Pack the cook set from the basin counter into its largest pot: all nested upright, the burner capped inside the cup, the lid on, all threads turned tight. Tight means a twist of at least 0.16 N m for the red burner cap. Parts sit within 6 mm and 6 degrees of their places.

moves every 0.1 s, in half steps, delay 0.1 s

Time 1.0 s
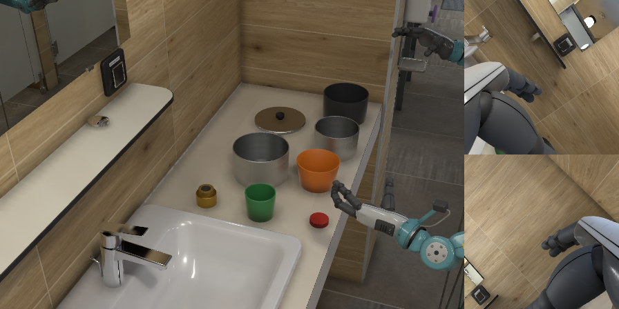C533 R621676658422487439443476578096t515488623i521606624m504606625e742685658 L564698519489485598599499511096t515512623i521394624m504394625e653670466

hold
B504500498
B513502494
B526503489
B539504483
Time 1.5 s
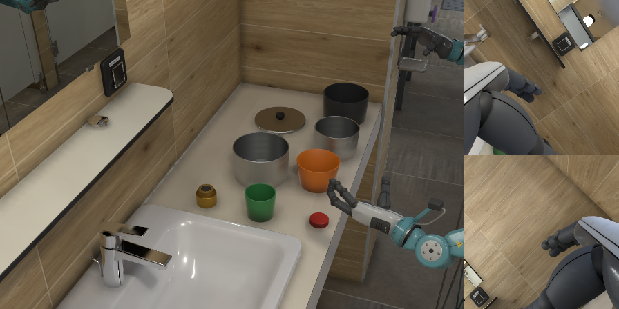C533 R618676660421487440444475579096t515488623i521606624m504606625e738685658 L558698522491485598600499509096t515512623i521394624m504394625e646670468

B549505478
B556506475
B560506474
B561506473
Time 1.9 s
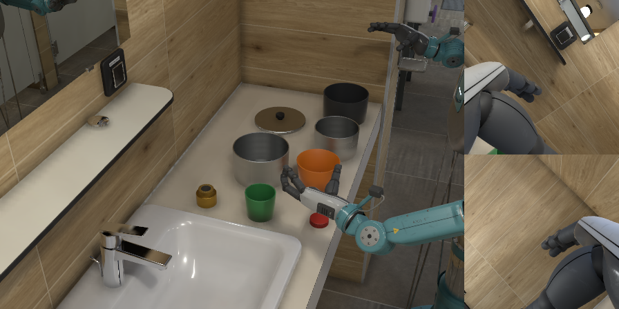C533 R602676669417487446449476583096t515488623i521606624m504606625e725685660 L534698535497485599600499503096t515512623i521394624m504394625e623670475

B559505474
B554505476
B545505480
B535504484
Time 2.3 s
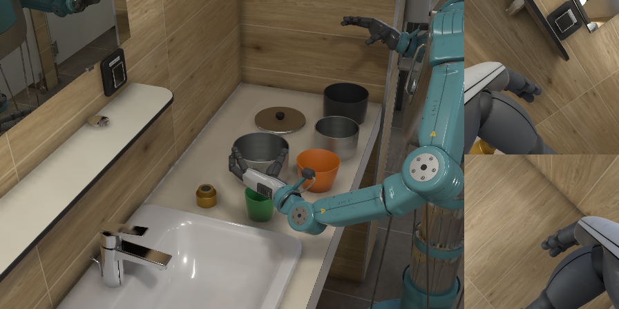C533 R584676683413487452456476586096t515488623i521606624m504606625e706685663 L506698554505485599600498495096t515512623i521394624m504394625e589670487

B523502490
B510501495
hold
hold
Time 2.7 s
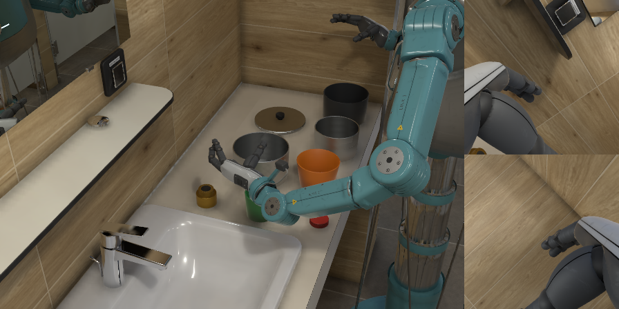C533 R579676687412487454458476588096t515488623i521606624m504606625e698685665 L497698561507485599600498492096t515512623i521394624m504394625e575670493

hold
hold
hold
hold
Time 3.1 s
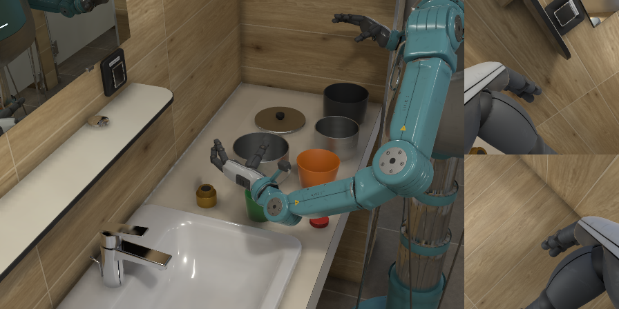C533 R579676687412487454458476588096t515488623i521606624m504606625e699685665 L498698561507485599600499493096t515512623i521394624m504394625e576670493

hold
R500502500 L500502500
R498514501e502508512 L498514501e491504496
R500532500e504522520 L500532500e485514492
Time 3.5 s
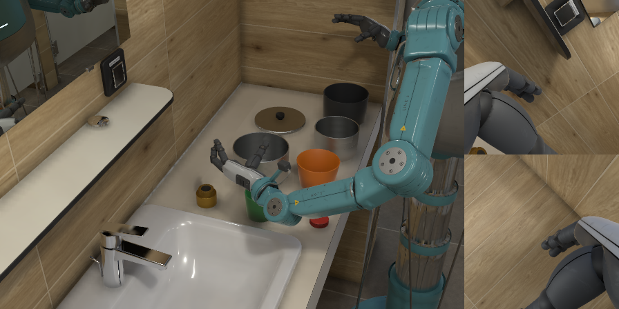C533 R579677687412487454458476588096t515488623i521606624m504606625e699685666 L498699561507485599600499493096t515512623i521394624m504394625e575671493

R500546500e505532522 L500546500e483526493
R500552500e502534521 L500552500e483532498
R500548500e502534517 L500550500e486532499
R500544500e501534515 L500542500e489530497
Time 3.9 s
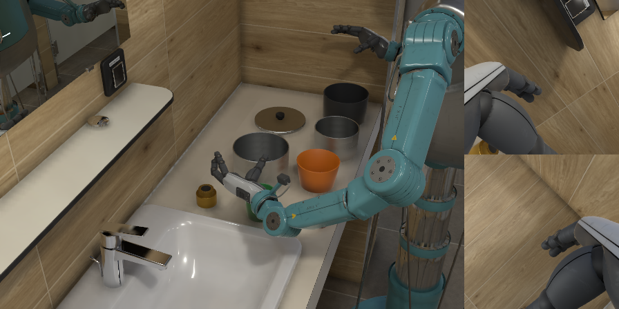C533 R579686687412487454458476588096t515488623i521606624m504606625e699690670 L498709561507485599600499493096t515512623i521394624m504394625e572675492

R500536500e504532516 L500534500e489526492
R500520500e504526516 L500522500e490516489
Re504510512 Le494502492
hold
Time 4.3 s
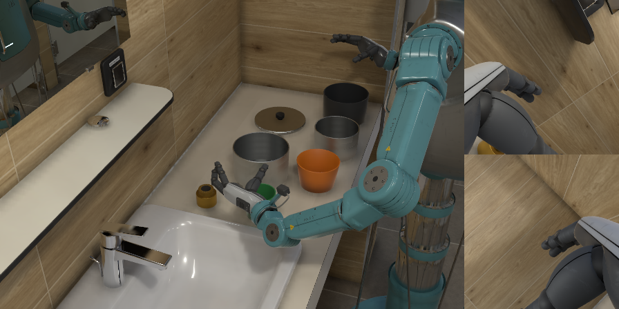C533 R579692687412487454458476588096t515488623i521606624m504606625e700697673 L497715561507485599600499493096t515512623i521394624m504394625e570681491

hold
hold
L500500500
hold
L497502504498496501500
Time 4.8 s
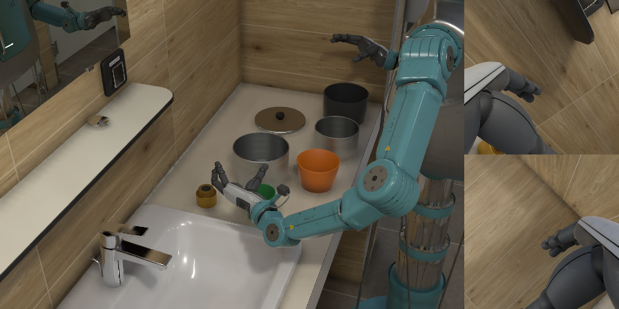C533 R579692687412487454458476588096t515488623i521606624m504606625e700697673 L498715561507485599600499493096t515512623i521394624m504394625e569680490

L491504509493490504500
L485506515488484504500
L482508518484480504500
L483512520478476505500e521512500
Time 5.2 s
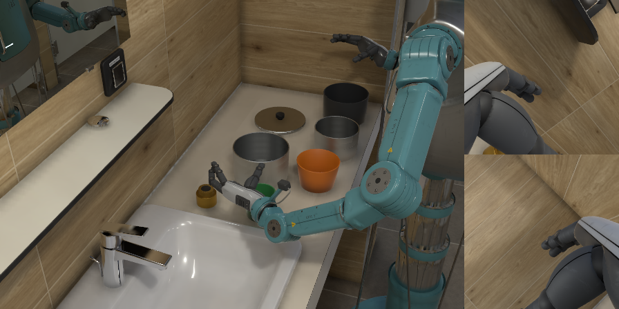C533 R579692687412487454458476588096t515488623i521606624m504606625e700697673 L495716563499491600600501501096t515512623i521394624m504394625e571681491

L484514522472476503500e522512500
L490520523466478500500e530516500
L500520522461482495500e534516500
L514520522458490493500e538514500
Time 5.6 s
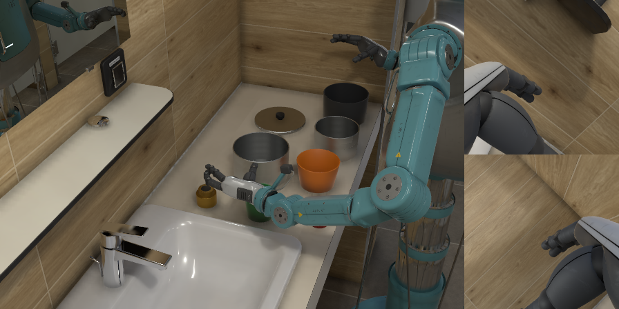C533 R579692687412487454458476588096t515488623i521606624m504606625e700697673 L492720568482513598598504517096t515512623i521394624m504394625e576684491

L529518521455500492500
L542516521455508492500e539512502
L552512518457516491500e538510500
L561508518461524491500e536508499
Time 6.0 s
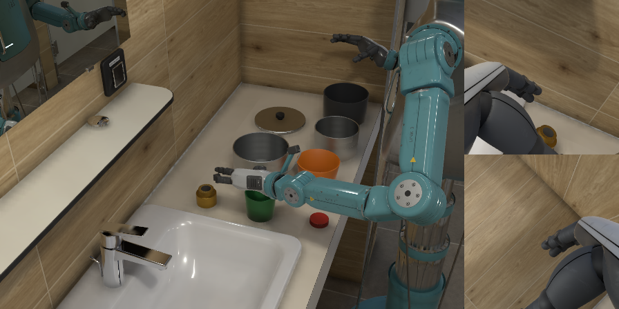C533 R579692687412487454458476588096t515488623i521606624m504606625e700697673 L500725572487548587599504512096t515512623i521394624m504394625e587688491

L567502515465528494500e533504498
L566498510470530495500e529502499
L559496505476528497500e524500499
L548496504481524499500e518500500
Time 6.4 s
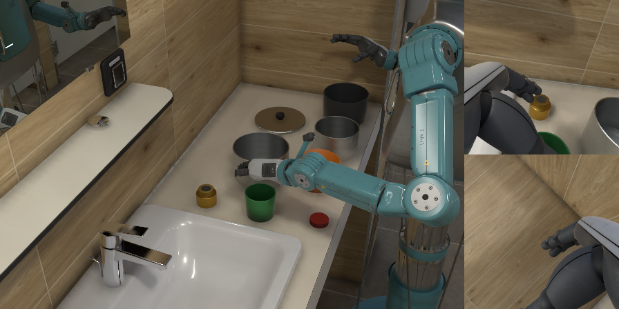C533 R579692687412487454458476588096t515488623i521606624m504606625e700697673 L514726574504565576600501494096t515512623i521394624m504394625e592689491

L533496503488516499500e511498499
L516498501496510500500e504498498
L504500500
hold
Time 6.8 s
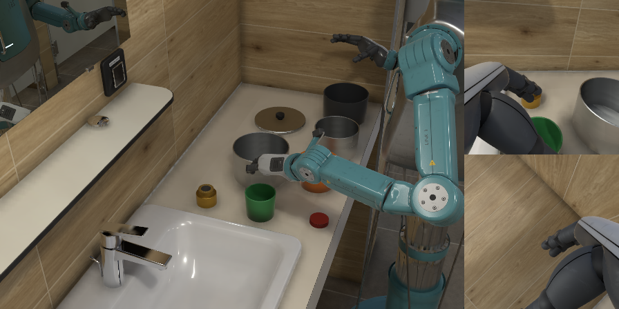C533 R579692687412487454458476588096t515488623i521606624m504606625e700697673 L520725574512570570599500483096t515512623i521394624m504394625e595689491

hold
R491512514505504493500t500504501i500496501m500496500
R483524527511510483500t500510501i500490501m500490500
R481532537520514474500t500511501i500488501m500488500
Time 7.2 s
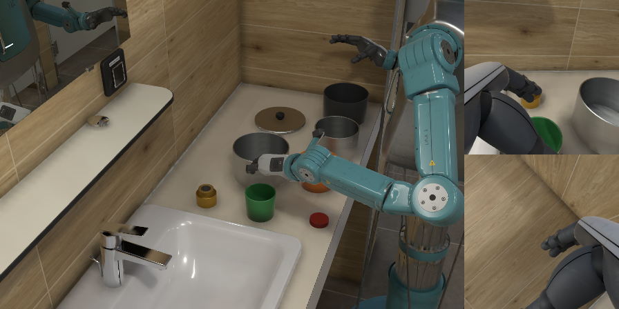C533 R578694689411491456459475588096t515490624i521603625m504604625e700698673 L520725574512570571599500483096t515512623i521394624m504394625e595689491

R488540538525518466500t500512500i500488500m500488500
R509544529529522460500t500512500i500489500m500488500
R533544515530524457500t500512500i500489500m500488500
R561540495530524457500t500513500i500489500m500488500
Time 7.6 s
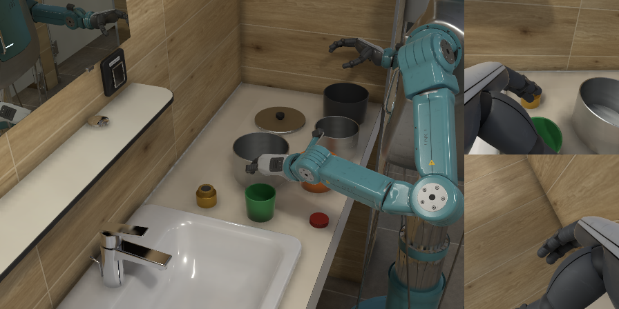C533 R578704696407522470464469588068t515505624i521588626m504589625e698700668 L520725574512570571599500483096t515512623i521394624m504394625e595689491

R580542480531522456500t500512500i500489500m500488500
R581556473531522456500t500511500i500488500m500488500
R568572475530522457500t500510500i500488500m500488500
R544582481525520462500t500509500i500488500m500488500
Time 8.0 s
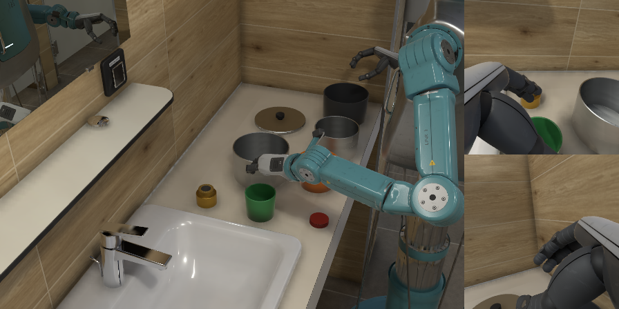C533 R594716693417555494467460586040t515519624i521574626m504574625e706696646 L520725574512570571599500483096t515512623i521394624m504394625e595689491

R525584487522518468500t500510500i500494500m500495500
R510570493516512478500t500503500i500495500m500495500
R502550495509506486500t500504500e473508469
R499526498505504493500t500501499i500497499e488504490
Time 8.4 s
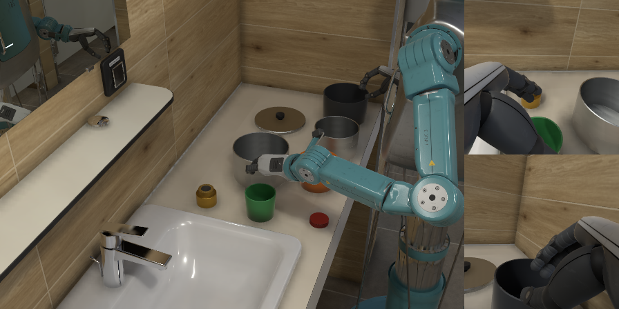C533 R600734691431571512468455583022t515527625i521564626m504565626e698696625 L520726574512570571599500483096t515512623i521394624m504394625e595689491

R500508500501502497500t501507498i500495498m500497499e496502497
Rt500501500i500499500m500499500
Rt500500501i500502501
Ri500503501m500501500
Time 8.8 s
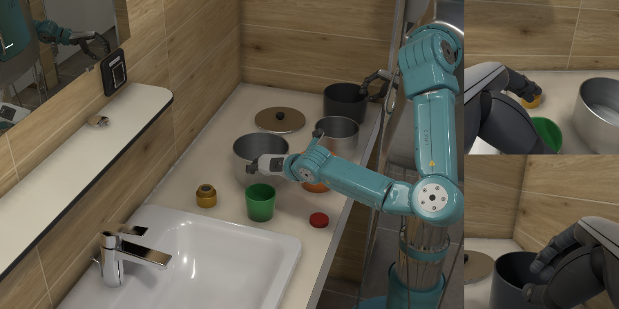C533 R600735691432572513468455583017t515530624i521562625m504563625e698696624 L520725574512570571599500483096t515512623i521394624m504394625e595689491

R498502501
R488512504
R478522505
R478530505e479518511
R486532503e485514510
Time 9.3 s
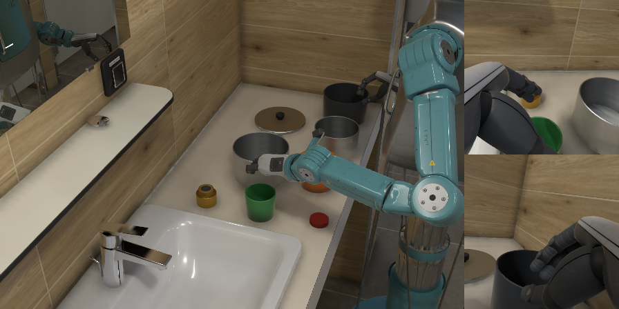C533 R597737692432572513468455583019t515529625i521564625m504564625e695698625 L520725574512570571599500483096t515512623i521394624m504394625e595689491

R494532501e487510505
R497528499
R500516500
hold
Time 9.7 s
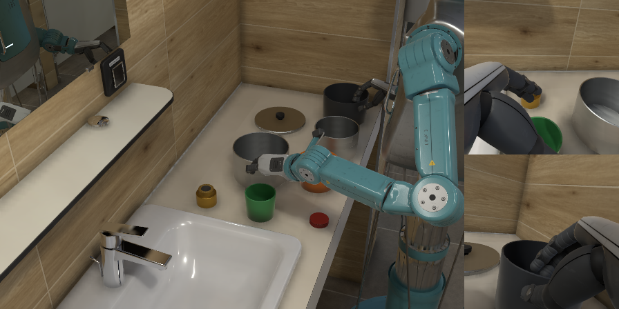C533 R595744692432572513468455583019t515529625i521564625m504564625e692701626 L520725574512570571599500483096t515512623i521394624m504394625e595689491

hold
Rt500504500i500497500m500498500
Rt500507500i500495500m500496500
Ri500495500m500496500
Rt500506500i500495500m500495500
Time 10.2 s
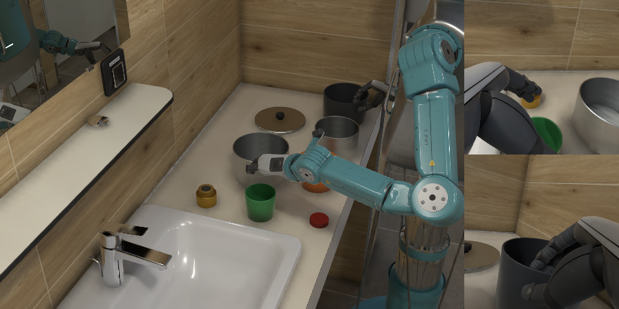C533 R595745692432572513468455583012t515534625i521561626m504561625e692701626 L520725574512570571599500483096t515512623i521394624m504394625e595689491

Rt500506500i500495500m500495500
Rt500505500i500494500m500495500
Rt500506499i500499499m500495500
Rt500502499i500500499m500495500
